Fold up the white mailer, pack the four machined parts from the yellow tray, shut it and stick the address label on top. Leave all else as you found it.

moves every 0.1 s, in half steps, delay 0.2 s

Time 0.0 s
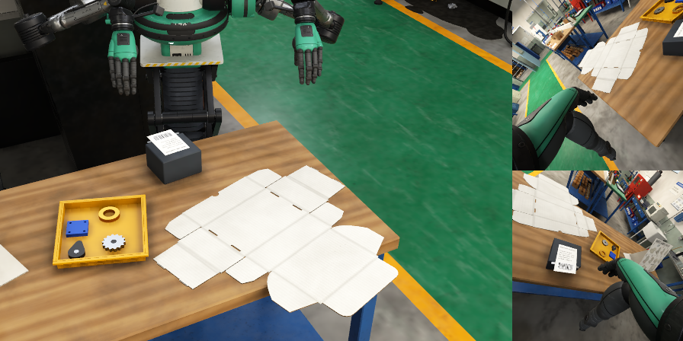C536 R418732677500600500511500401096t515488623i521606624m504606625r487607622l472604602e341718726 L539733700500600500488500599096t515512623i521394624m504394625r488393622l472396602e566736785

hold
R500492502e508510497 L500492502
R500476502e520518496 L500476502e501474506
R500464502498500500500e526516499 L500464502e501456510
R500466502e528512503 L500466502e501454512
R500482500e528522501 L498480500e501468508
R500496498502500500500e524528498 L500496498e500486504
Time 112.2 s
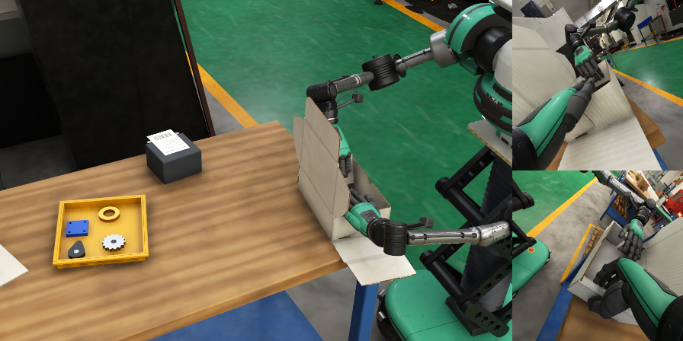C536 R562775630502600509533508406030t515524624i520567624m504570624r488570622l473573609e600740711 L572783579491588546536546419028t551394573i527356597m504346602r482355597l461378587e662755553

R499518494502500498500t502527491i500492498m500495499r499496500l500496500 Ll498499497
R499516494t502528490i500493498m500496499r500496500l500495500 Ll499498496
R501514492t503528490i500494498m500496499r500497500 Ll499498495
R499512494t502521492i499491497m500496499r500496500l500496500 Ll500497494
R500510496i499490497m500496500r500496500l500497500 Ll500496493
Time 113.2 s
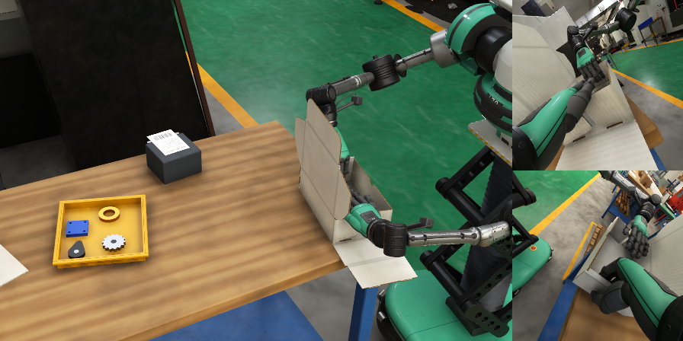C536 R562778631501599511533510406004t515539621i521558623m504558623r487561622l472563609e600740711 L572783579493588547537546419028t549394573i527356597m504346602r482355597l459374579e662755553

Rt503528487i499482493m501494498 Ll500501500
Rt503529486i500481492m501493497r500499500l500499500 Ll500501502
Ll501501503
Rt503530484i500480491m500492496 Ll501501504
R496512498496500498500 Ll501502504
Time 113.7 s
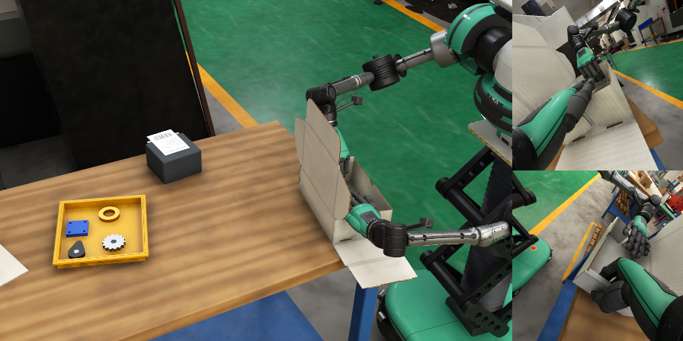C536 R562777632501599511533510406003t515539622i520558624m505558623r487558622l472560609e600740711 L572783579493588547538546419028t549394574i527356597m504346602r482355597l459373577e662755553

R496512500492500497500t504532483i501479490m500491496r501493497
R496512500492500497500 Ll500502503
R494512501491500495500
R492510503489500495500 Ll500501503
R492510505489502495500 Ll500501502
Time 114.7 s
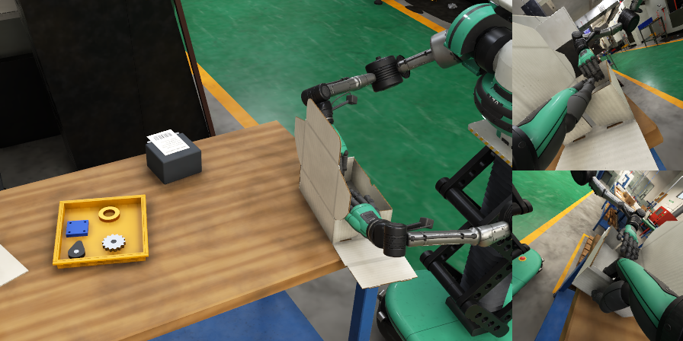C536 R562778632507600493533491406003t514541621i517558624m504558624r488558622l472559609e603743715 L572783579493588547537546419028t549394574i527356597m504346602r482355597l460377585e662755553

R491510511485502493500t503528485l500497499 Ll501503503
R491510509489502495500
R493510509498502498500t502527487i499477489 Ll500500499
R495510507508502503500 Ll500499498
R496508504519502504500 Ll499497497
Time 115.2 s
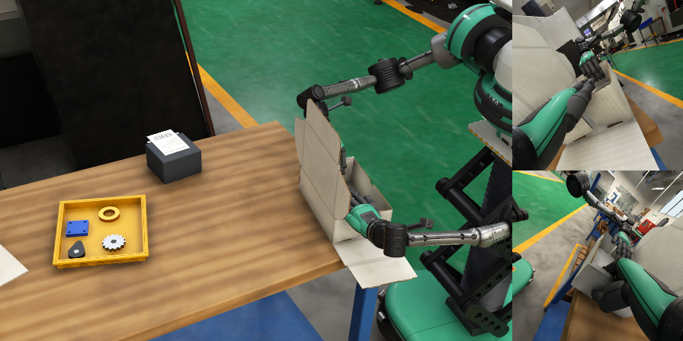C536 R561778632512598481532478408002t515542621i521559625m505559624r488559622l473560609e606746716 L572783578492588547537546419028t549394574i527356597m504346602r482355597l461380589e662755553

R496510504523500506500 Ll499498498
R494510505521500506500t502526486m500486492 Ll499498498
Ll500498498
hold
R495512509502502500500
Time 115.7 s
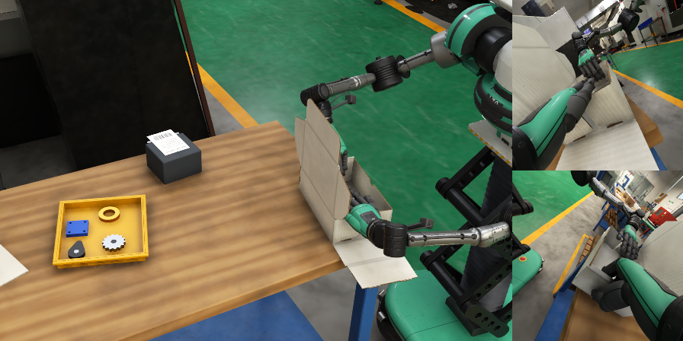C536 R562777632507600496533494406003t515542622i521559625m505559623r488558622l473559609e603743715 L572783578492588547537546419028t549394574i527356597m504346602r482355597l460377585e662755553

Ll500499499
Ll500500499
R493512509502500496500t501521490i500483493m500488493l500499500 L502514498l500501500
R493512509501496490500t499514495i500487495m499490494r500494497 L509484485502498500500l499500499
R491514509498492484500t499509497i500490496m499491495 L521456470504496502500l500501501
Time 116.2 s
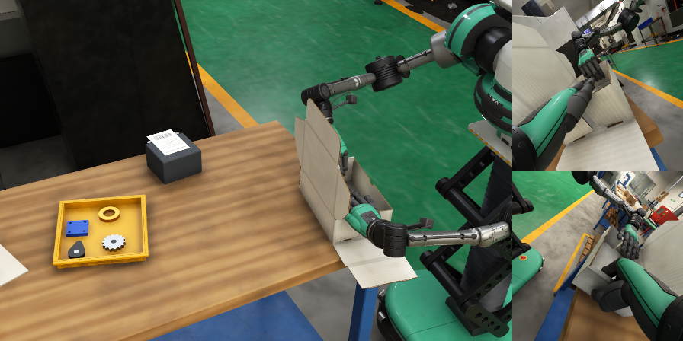C536 R562777632506600496533494406003t515542622i521559625m505559623r488558622l473559609e603743715 L572783578493588547537546419028t549394574i527356597m504346602r482355597l460375583e662755553

R493516509498490480500t498507498i499493498r500496498l500501500 L540450454507492507500t503501501
R495516509498490480500t498506497i500495498m501495497r500499500l500501500 L556464440507488509500t505501500l500501502
R496522504498492478500t499506498i500494498m501497499r500501501 L564476433509486511500t506501499
R494526505495492474500t499505498i499492497 L563482431509484511500
R495528507495492472500t499504499i499493498m500499500 L564484433509484511500t503500499
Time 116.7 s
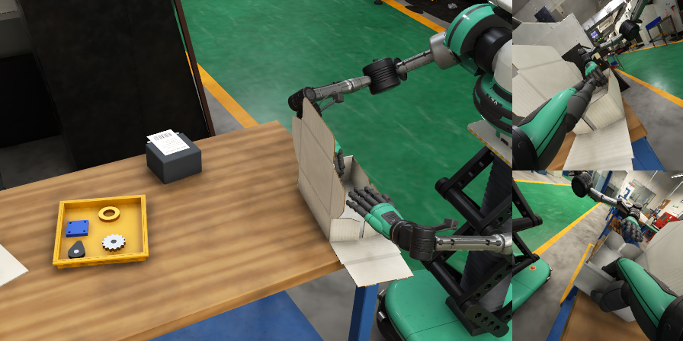C536 R561778633522597495539486409004t515539622i522559625m504557621r488556620l473559609e601742709 L582773567485586549541551424029t552396575i527356597m504346602r482355597l460376584e672757548

R494524505495494474500 L566484435509486511500
R496524504498496482500t499504499m500499500r500499500 L566486435509486511500
R496528504503496486500t501509497i499495498m500501502 L562486434509486509500
R496532504504496483500 L560488434509486509500
R496534504 L550490441507488509500
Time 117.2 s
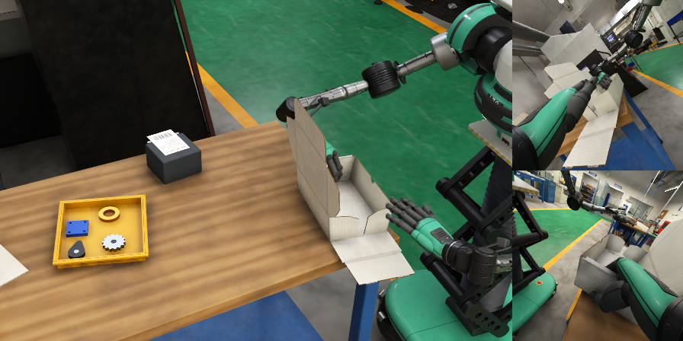C536 R560780633537593492541476412006t515538623i521559625m504557622r488556621l473559609e598741700 L598768551469579553544561434030t556396574i527356597m504346602r482355597l460377585e693760545

R498534504506502483500 L525496467
Rt500507498
L492504499
hold
hold
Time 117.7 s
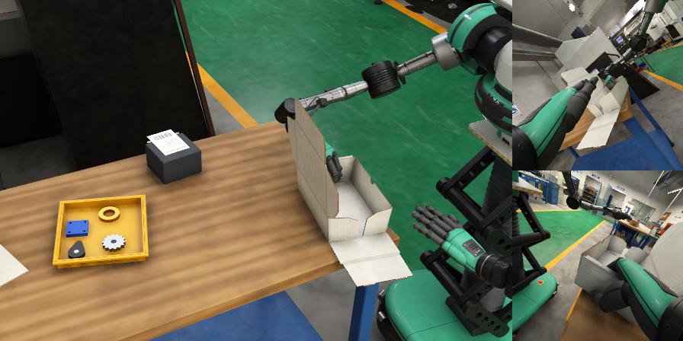C536 R560781633537592492544475414005t517539622i521561625m504558624r488556621l472559609e598740698 L610765540459574553544567441030t556396574i527356597m504346602r482355597l460377585e702760545

hold
L490504499
L488504497
hold
hold
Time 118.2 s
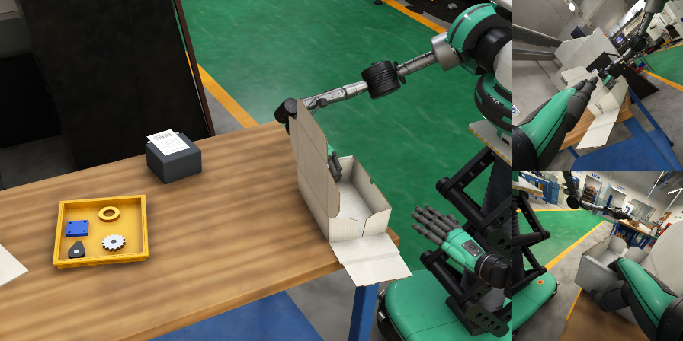C536 R560781633537593492544475414005t517539622i521561625m504559624r488556621l472559609e598740698 L609766540459574553544567441030t556396574i527356597m504346602r482355597l460377585e702760545

hold
hold
hold
hold
hold
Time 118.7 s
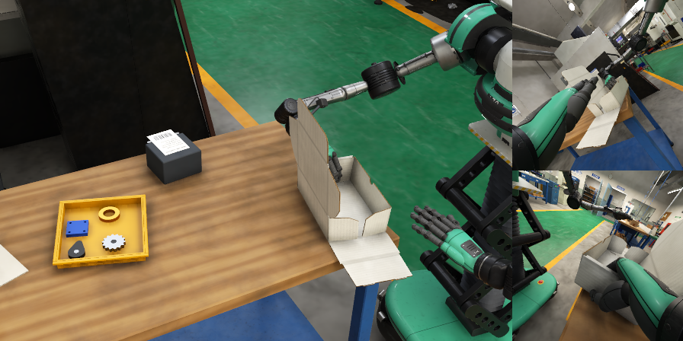C536 R560781633537592492544475414005t517539622i521561625m504559624r488556621l472559609e598740698 L609766540459574553544567441030t556396574i527356597m504346602r482355597l460377585e702760545

hold
R501524506t499503499i500497499
R499518506t500499500i500499500
R498514504i500501500m500501500r500501500l500501500
R500508504t500498500i500501500m500502500r500502500l500502500
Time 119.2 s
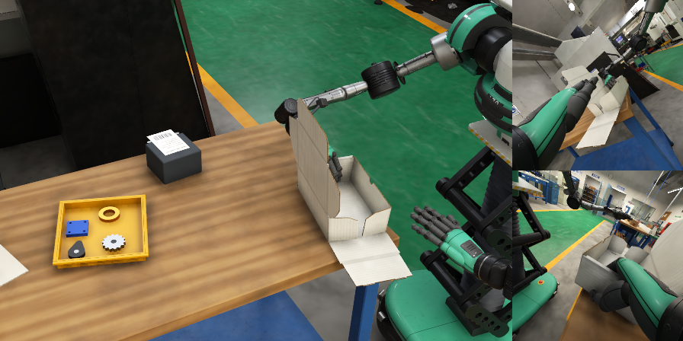C536 R560781633538592493544475414006t517539622i521561625m504559624r488556621l472559609e598740698 L609766539459574553545567441030t556396574i527356597m504346602r482355597l460377585e702760545

R500498504504506496500t500498500i500502500m500503500r500503500l500503500
R500490504503512508500t500498500i500503500m500504500r500504500l500504500
R504480502501514514500t499488501i500509500m500509501r500513500l500510500e511506547
R508470499500512518500t499482501i500514500m500515501r500518500l499513501e509500549
R508448499502516522500t499478501i500518500m500518501r500521501l499517501
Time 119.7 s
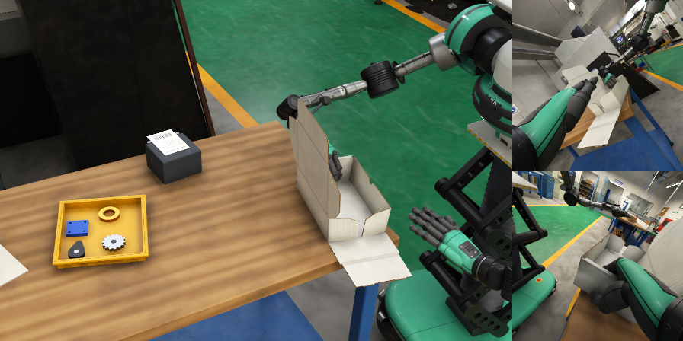C536 R560779633533594493540479411013t517536623i521564625m504562624r488559621l472562609e599741702 L608766539460574553545567441030t556396574i527356597m504346602r482355597l460377585e702760545

R508428497502520524500t499479501i500519500m500519500r500516501l499521500
R510422495502524524500t499480500i500518500m500519500r500518501l500520498
R509432491504526520500t499484500i500514500m500515500r500516500l501515496
R506448483505528514500i500507500
R503464474505532510500t500495500l501505498
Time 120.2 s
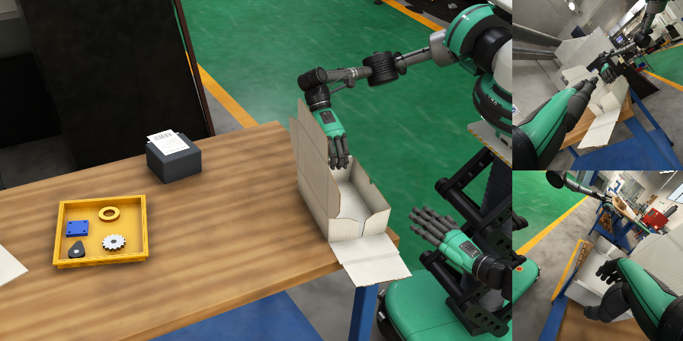C536 R561763632510599491527489404070t515505624i521591625m504590625r487588623l471592608e601739716 L608766539460574553545567441030t556396574i527356597m504346602r482355597l460377585e702760545

R505480467505532506500
R503488466506532503500
R500492464506534501500
R500496464504534500500
R502502464504534500500
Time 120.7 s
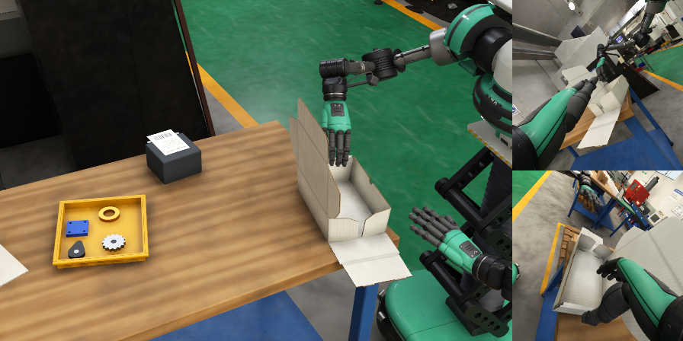C536 R561756625501600495501495400083t515498624i521596625m504595625r487596622l472597606e600737717 L608766539460574553545567441030t556396574i527356597m504346602r482355597l460377585e702760545

R502506462506534499500
R502514462506534499500
R500526464504534500500
R499552472504526500500
R500578480504518500500
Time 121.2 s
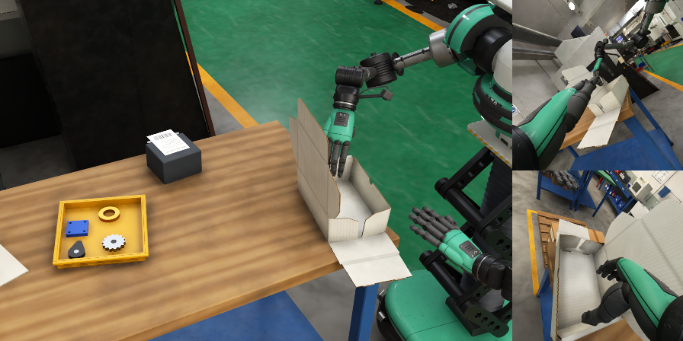C536 R562758614501600500466500406083t515498624i521596625m504595625r487596622l472597606e599738711 L608766539460574553545567441030t556396574i527356597m504346602r482355597l460377585e702760545

R501594490502510500500
R500592498
R500566500
R500538500498500502500
R500522500
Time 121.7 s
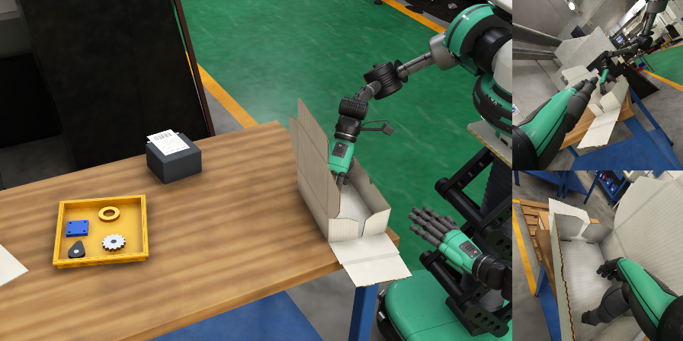C536 R561779611502600502455503411083t515498624i521596625m504595625r487596622l472597606e602745708 L608766539460574553545567441030t556396574i527356597m504346602r482355597l460377585e702760545

R500522502
R502528502
R502534504m499502501
R500536504
Ri501501500m500503502
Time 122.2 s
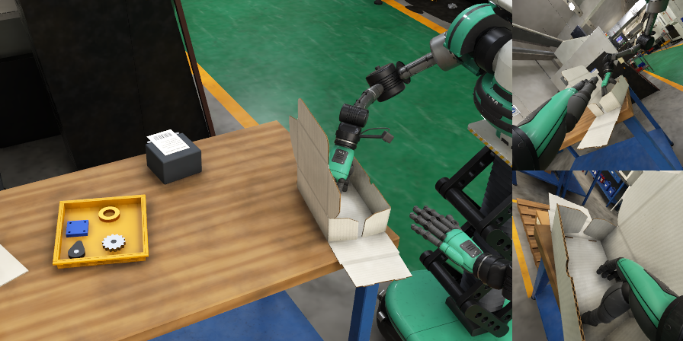C536 R561782610499600500455499411083t514497624i521595625m504594624r487596622l472597606e604747708 L609766540459574553545567441030t556396574i527356597m504346602r482355597l460377585e702760545

Rm500504502
Rt501502501m500505502
L492504499500498498500
Rm500506502 L476514502491496491500
L458528506480496482500
Rt501503501m500507503 L449534509476494478500
Rm500508503 L448536507476494480500
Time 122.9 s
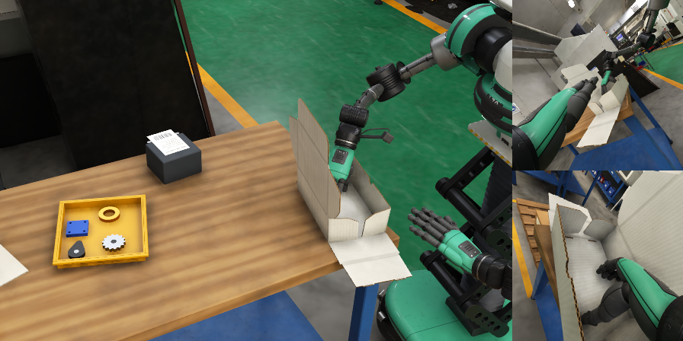C536 R561782610499600500455499411083t514497624i521596625m504593624r487596622l472597606e604747708 L607767540461577551547564440030t556396574i527356597m504346602r482355597l460377585e701760545

Rt501503500 L448534507474494480500
Rm499509502 L449534509474492480500
Rm499509501 L443536518476492480500
Rm499510501 L441534532478492480500
Rt502503501 L445526552482490486500
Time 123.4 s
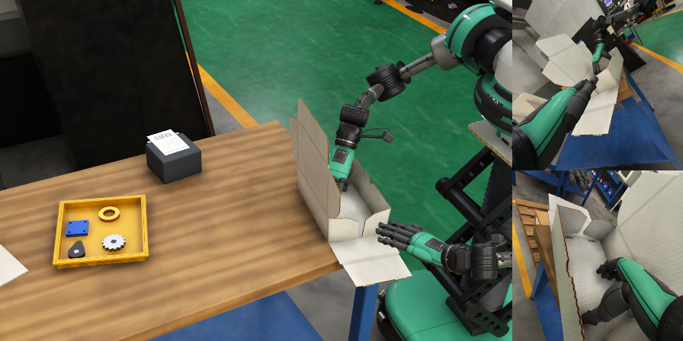C536 R561782610498600499455498411083t515497624i521596625m504594625r487596622l472597606e604747709 L595777542475592529561538431030t556396574i527356597m504346602r482355597l460377585e693757540

Rm500511501 L449516571489490491500
L454508585496490496500
L468502578498490500500i500499499m500504503
Rt502503500m499512501 L517504528500488500500i499500500
L566504477502486502500i499500500m500501501
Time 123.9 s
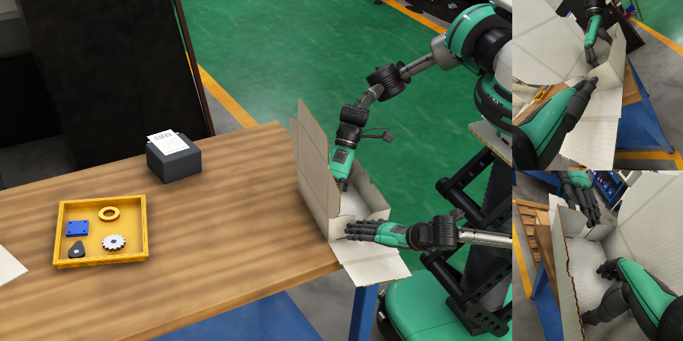C536 R561782610498600499455499410083t515497624i521596625m504594625r487596622l472597606e604747709 L582783557485598514571521432029t556396574i527356597m504346602r482355597l460377585e684758543

L592508455503484506500i500500499m500497496
Rm499513501 L596514458503482510500i501500500m500497497
L599522468504480516500
L598532476504480522500
Rm499514500 L587550483505480526500
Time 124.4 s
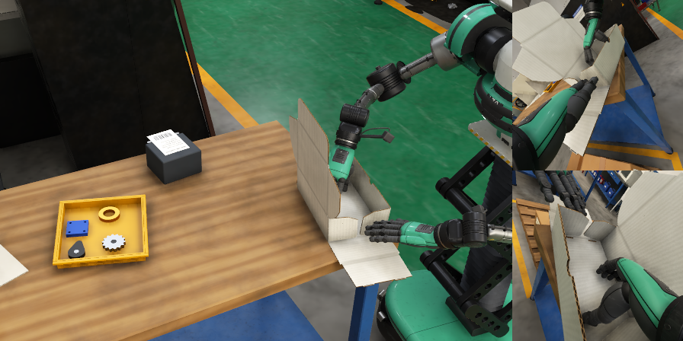C536 R561782610498600499456499410083t515497624i521596625m504594625r487596622l472597606e604747709 L599784555478597513578525443029t556396574i527356596m504348603r482355597l460377585e707759544

Rt502503501 L569570487507480525500
L529588491508482521500
L484594500508486515500
L438564506505490510500
Rt502502501 L414526507502492504500
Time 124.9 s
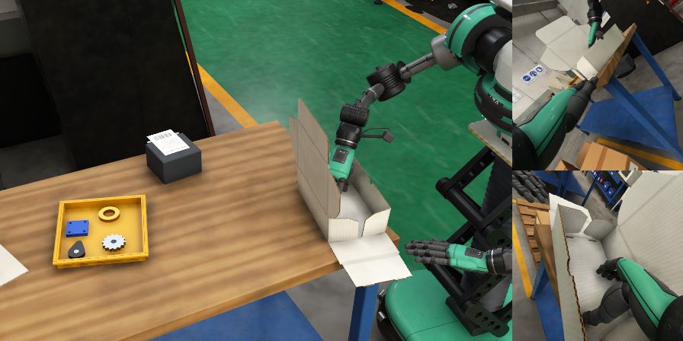C536 R562782611499600500456499410083t515498624i521596625m504597625r487596622l472597606e604747709 L618798551454588512579546460029t556396574i527356597m504347602r482355597l460377585e734761565

L436492500500500500500
Rm499509501 L471470493498508498500
Rt501503501m499505501 L491462489498514498500
R502536504t500508501i500497501m500497501 L493462487498516498500
Rt501515501i499493501m501492501 L489466489498518498500
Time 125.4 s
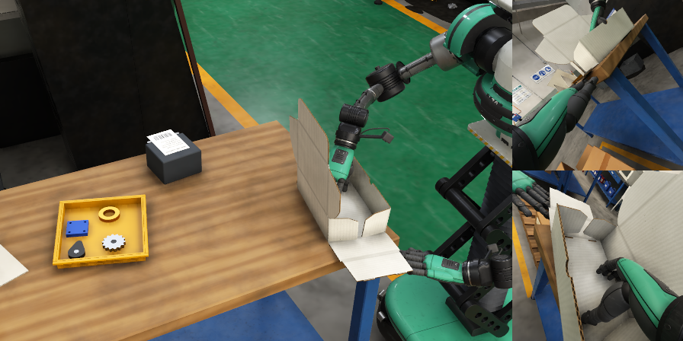C536 R561782610499600500456499410087t515497625i521596625m504602625r487596622l472597606e604747708 L604803552450586512578550463029t556396574i527356597m504347603r482355597l460377585e723766565

Rt501525501i499488501m501489501 L485470491498520500500m500498498
Rt502531500i499486501m501488501 L485472493498522500500i500499499
Rt502530500 L485472493498524498500i500497496
Rt502524500i500490501 L478472498500526498500m500498497
Rt501513500i500495500 L472474503500526500500i500498497m500498497
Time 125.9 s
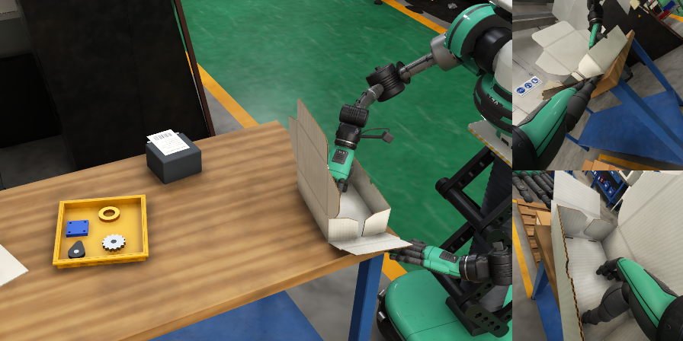C536 R561782610499600500455500410080t514500625i521592626m504599625r487596622l472597606e604747708 L602794550454587518570548448028t556396574i527358599m504348604r482355597l460377585e717764555

Rt501504500i500499500m500498500 L469476507498526500500
Rt501499500i500501500m500501500 L469478507496528498500m500497497
Rt501496500i500503500 L467482509496528498500i500497496
Rt501494500i501504500m500502500 L465486512498526498500i500497497m501496496
Rt501493500i501505499m500503500 L463488516498526498500m501497495
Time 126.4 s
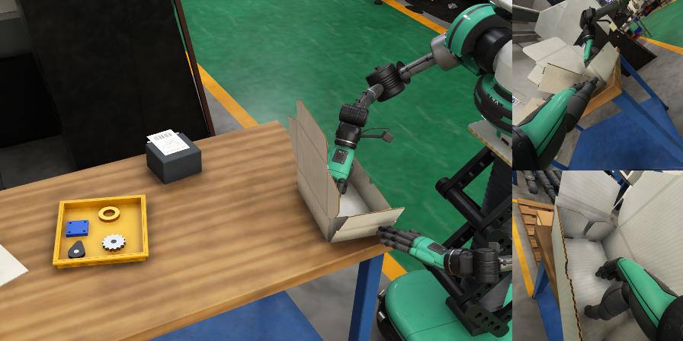C536 R561782610500600500455500410065t514510625i520588626m504592625r487596622l472597606e604747708 L597787551460588526556546431027t556396574i526359600m504348603r482355597l460377585e704761546

Rt501492500i501506499 L469492509498526498500i500498497m501496495
L500506476498512500500i500499498
Rt500492500i500503500 L532520442500496502500i501500500m500497496
Rt500492500 L551526425506492501500m500499498
Ri500501500 L552524420508496503500i500501501m500499498
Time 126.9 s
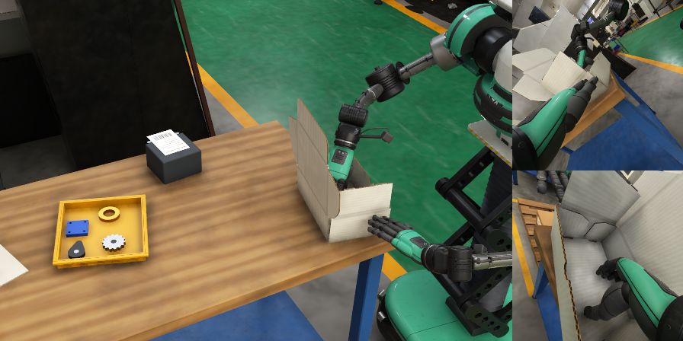C536 R561782610500600501456501410070t515508625i521593625m504593625r487596622l472597606e604747707 L591785551467589532540544420030t556396574i526356596m504344600r482355597l460377585e691758542

L550522419513500507500m500500499
Rt501491499 L550520419515504509500m500503503
L550518417517506510500m500503504
Rm500503501 L544518421517506510500
L525512451511504505500
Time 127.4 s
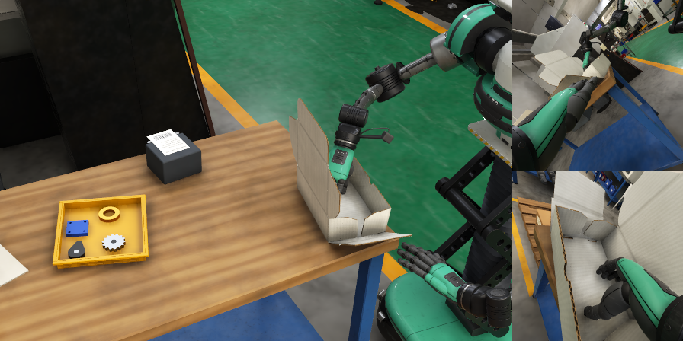C536 R561782610500600501455501411071t514508625i521595626m504593625r487596622l472597606e604747707 L606790531461583540539554425030t556396574i527357597m504344598r482355597l460377585e696756540

L507504485
L498502500
hold
hold
Lt510508505i499504506m500503503r500501500
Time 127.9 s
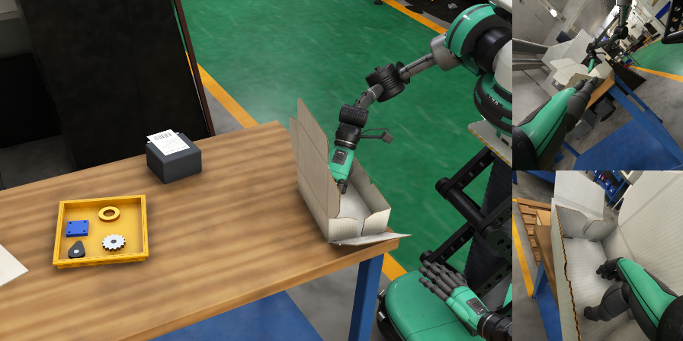C536 R561782610500600501455501411071t515508625i521595625m504593625r487596622l472597606e604747707 L612792520458577548534562429029t556396574i527357597m504346601r482355597l460377585e691753537

Lt522533521i497515515m500512511r501506506l501502502
Lt514563539i496524521m500529520r503515513l504505506
Lt481586545i496531521m499533518r504522517l508511511
Lt442588531i497523513m499534512r504524516l509512512
Lt445558513i498515507m500521505r502517509l508513511
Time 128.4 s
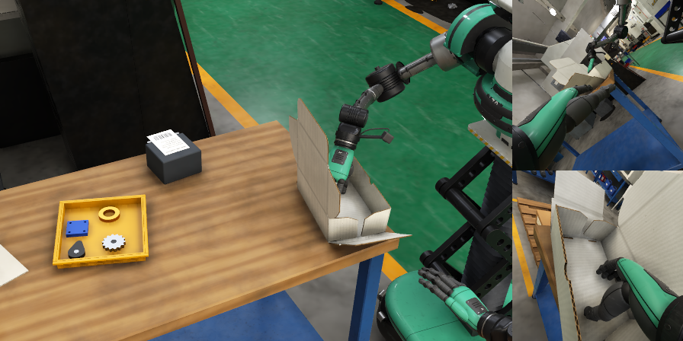C536 R561782610500600501455501411071t515508625i521595625m504593625r487596622l472597606e604747707 L612792520459578547534561429044t575423593i524370610m505359613r483361603l461379587e691753537

Lt465532499r501516507l505510507
Lt487512497i500502501l502505504
Ll501502501
Lm500501500l501500501
L492496503t499497501i500503501m500503500r500504500l501502501
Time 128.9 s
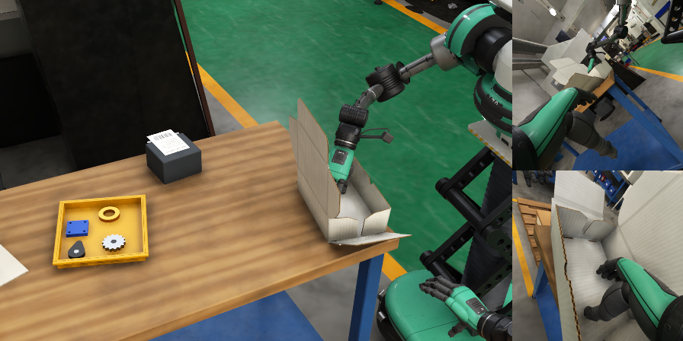C536 R561782610500600501455501411071t515508625i521595625m504593625r487596622l472597606e604747707 L612792520459578547534561429096t517512623i521394624m504393625r487392621l471395602e691753537

L471472511508504499500t499492501i500508501m500509500r500509500l501506503
L450448519518506498500t499488501i500511501m500512500r500512500l501509505
L438436522522508496500t500488500i500513500m500512500r500511500l500510505
L436436526520508496500t500488500i500511500m500512500r500511500l500512503
L434448539518508496500t500487500i500512500m500512500r500511500l500511502
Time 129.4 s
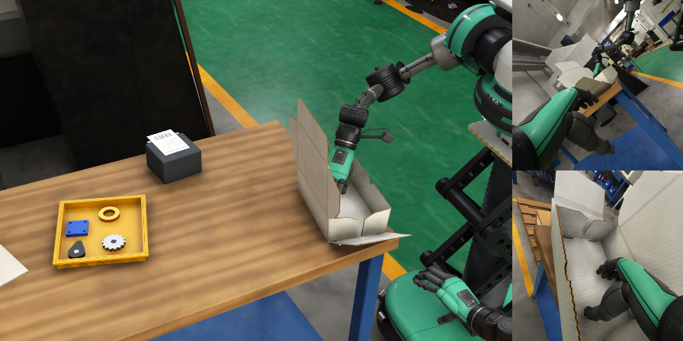C536 R561782610500600501455501411071t514508625i521595625m504593625r487596622l472597606e604747707 L607786522460575553533566432088t515505624i521402626m504401625r487401622l473403606e687752537

L435468551516508496500t500486500i500512500m500512500r500511500l500510500
L442494564512508499500t500498500i500501500m499500500r500506500l499501499
L451514571506508501500t501488500i500506500m500503500r500506500l499501499
L466502558500508500500t500499500i500502500m500502500r500502500l500501500
L478480538496512498500t500496500i500505500m500505500r500504500
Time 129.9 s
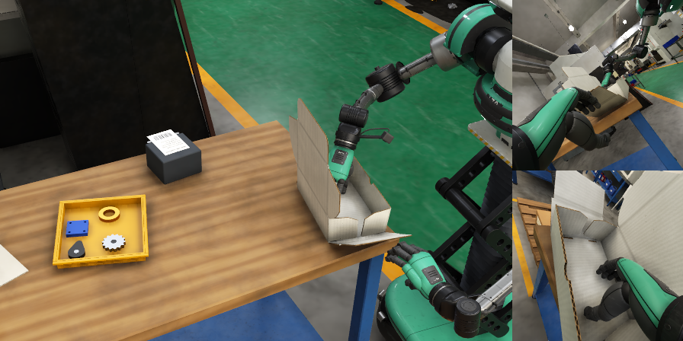C536 R561782610500600501455501410071t515508625i521595625m504593625r487596622l472597606e604747707 L591775535467566567530575441054t515487624i521419625m504418625r487417622l473419609e672750540

L485468528496514498500m500505500
L486468523498512498500t500486498i500507499m500503499
L489480515498508498500t502473494i499514498m500506499
Lt500502500i500499500m500501500
L496502500500500500500i500495501
